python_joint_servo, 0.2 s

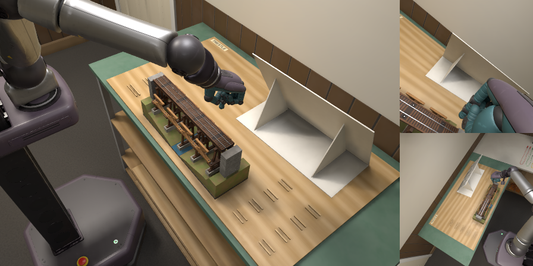R joints 82 36 34 76 14 53 -63, 432 -437 284, 0 0 -100, 100 0 0, 0, tips 21 44 80, 18 48 125, 6 43 74, -10 40 66, -22 39 59. Torso joints 685. Base. Camera 32 -906 861, 39 55 -74, 82 -58 0
arm.servo_j([1.424, 0.620, 0.592, 1.320, 0.246, 0.921, -1.102])
arm.gripper.move(0.000)
arm.move_thumb(0.021, 0.044, 0.080)
arm.move_index(0.018, 0.048, 0.125)
arm.move_middle(0.006, 0.043, 0.074)
arm.move_ring(-0.010, 0.040, 0.066)
arm.move_little(-0.022, 0.039, 0.059)
torso.move(0.685)
base.move(0.000, 0.000, 0.000)

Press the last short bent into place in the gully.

arm.servo_j([1.522, 0.488, 0.636, 1.487, 0.316, 0.904, -1.150])
